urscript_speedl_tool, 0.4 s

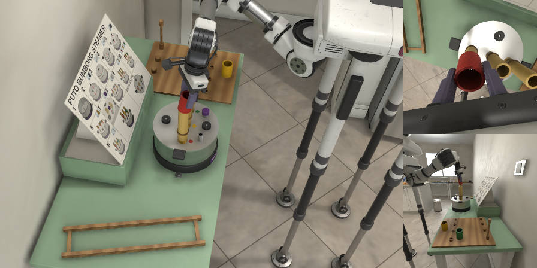R 13 1157 1084, -16 98 -7, -37 1 93, 42. Base. Camera 1481, 4 77 63, 100 -5 0

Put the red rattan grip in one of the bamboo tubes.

speedl(in_tool([0.009, -0.001, 0.012, -0.01, -0.02, 0.00]), a=5)
rq_move(180)
set_base([0.000, 0.000, 0.000])
